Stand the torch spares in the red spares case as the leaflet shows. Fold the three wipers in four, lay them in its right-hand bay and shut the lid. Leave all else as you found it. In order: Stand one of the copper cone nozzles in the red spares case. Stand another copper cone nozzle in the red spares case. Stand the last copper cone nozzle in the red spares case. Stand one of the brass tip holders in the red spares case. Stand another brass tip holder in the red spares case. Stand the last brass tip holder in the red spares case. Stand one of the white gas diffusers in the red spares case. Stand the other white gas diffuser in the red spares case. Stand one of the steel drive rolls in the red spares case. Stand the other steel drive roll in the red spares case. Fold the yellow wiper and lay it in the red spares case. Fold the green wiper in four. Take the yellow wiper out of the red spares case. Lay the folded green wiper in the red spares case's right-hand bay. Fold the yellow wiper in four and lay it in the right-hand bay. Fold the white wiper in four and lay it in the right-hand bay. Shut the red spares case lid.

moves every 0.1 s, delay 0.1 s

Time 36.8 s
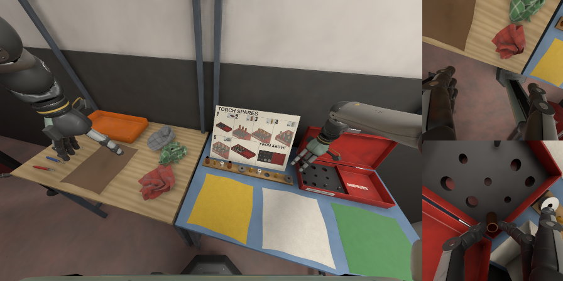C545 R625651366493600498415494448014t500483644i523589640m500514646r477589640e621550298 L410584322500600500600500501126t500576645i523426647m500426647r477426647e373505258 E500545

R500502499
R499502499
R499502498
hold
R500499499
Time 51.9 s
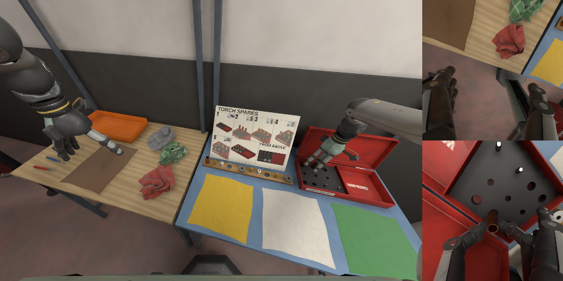C545 R638646362498600500415498448014t500483644i523583643m500515646r477583643e625548294 L410584322500600500600500501126t500576645i523426647m500426647r477426647e373505258 E500545

R498498499
hold
hold
hold
R499500498
R500501498500500501500
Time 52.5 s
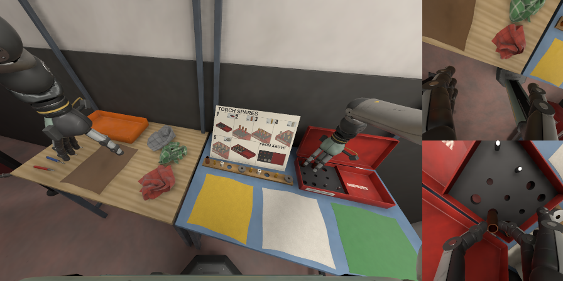C545 R638646363498600500415498448014t500483644i523583643m500515646r477583643e625548294 L410584322500600500600500501126t500576645i523426647m500426647r477426647e373505258 E500545

R500502498499500501500
R499502498499500501500
R499502498
R500502498
R500502498
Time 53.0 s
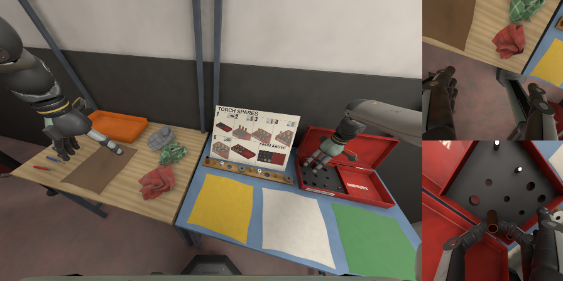C545 R638648362496600499415496448014t500483644i523583643m500515646r477583643e624549294 L410585322500600500600500501126t500576645i523426647m500426647r477426647e373505258 E500545

R499502499
R499502499
R499502499
R499503499
R499503498
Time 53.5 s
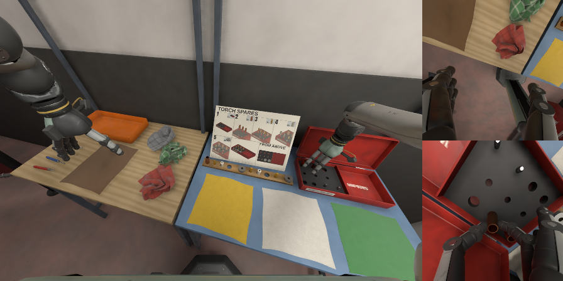C545 R638649362496600499415496448014t500483644i523583643m500515646r477583643e623550295 L410584322500600500600500501126t500576645i523426647m500426647r477426647e373505258 E500545

R500502498
R500502499
R499502499
R499502499e497508502
R499502499
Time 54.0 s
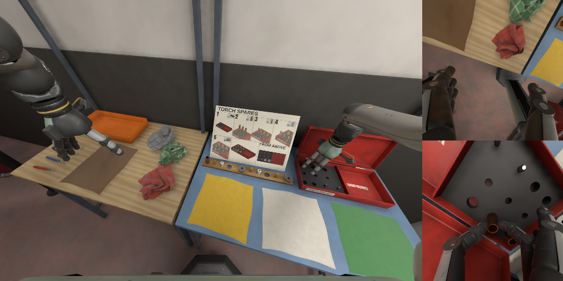C545 R638651362496600499415496448014t500483644i523583643m500515646r477583643e623552295 L410584322500600500600500501126t500576645i523426647m500426647r477426647e373505258 E500545

R500502498
R499501498
hold
hold
R500500499
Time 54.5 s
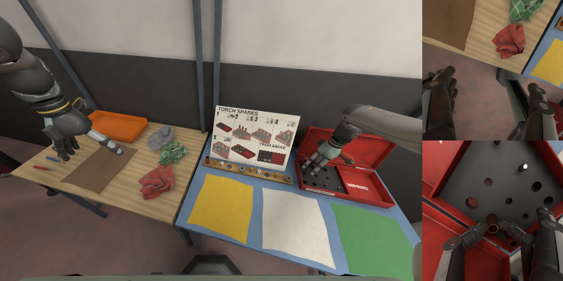C545 R638652362496600499415497448014t500483644i523583643m500515646r477583643e624553295 L410584322500600500600500501126t500576645i523426647m500426647r477426647e373505258 E500545

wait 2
Rt500504498m500492497
Rt500499500m500499500
Rm500501500
hold
Rt500499500m500501500
Rm500501500
Rt500494500i500501499m500505500r500501499
Rt500493501i500510494m500507500r500510494
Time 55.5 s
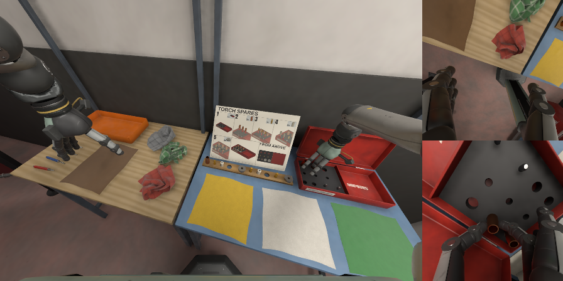C545 R638653362496600499415496448020t500481644i523583643m500518647r477583643e623553295 L410584322500600500600500501126t500576645i523426647m500426647r477426647e373505258 E500545

Ri500514490r500514490
Ri500515489m500503500r500515489
hold
Ri500507494r500507494
hold
Ri500506495r500506495
Ri500506495r500506495
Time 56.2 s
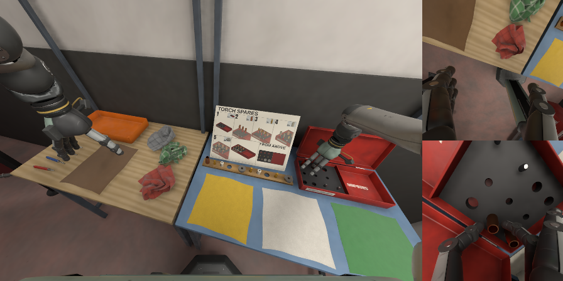C545 R638653362496600499415496448031t500475645i523598634m500524647r477598634e623553295 L410584322500600500600500501126t500576645i523426647m500426647r477426647e373505258 E500545

Ri500504496r500504496
Ri500503497r500503497
hold
hold
R499495498
